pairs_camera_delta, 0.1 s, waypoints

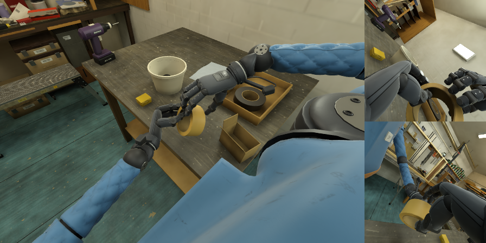R 50 -34 499, -40 67 62, -86 -4 -51, 61, tips 17 10 123, 27 87 125, 6 87 125, -16 86 121. L -1 -39 560, 92 -35 17, 38 74 -55, 7, tips 16 -30 123, 24 -53 124, 6 -55 124, -13 -48 121. Camera 552, 0 -66 -75

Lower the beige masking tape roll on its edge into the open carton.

R: position x=+0 y=+1 z=+1 rotation rx=+0.0 ry=+0.1 rz=+0.0 grip=-5 thumb thumb_x=+0 thumb_y=-1 thumb_z=+0 index index_x=+0 index_y=-2 index_z=+0 middle middle_x=+0 middle_y=-2 middle_z=+0 ring ring_x=+0 ring_y=+0 ring_z=+0 | L: position x=+0 y=+0 z=+0 rotation rx=-0.1 ry=+0.1 rz=+0.0 grip=-7 thumb thumb_x=+6 thumb_y=-34 thumb_z=-15 index index_x=-2 index_y=+19 index_z=-9 middle middle_x=+0 middle_y=+12 middle_z=-6 ring ring_x=+0 ring_y=+4 ring_z=-2
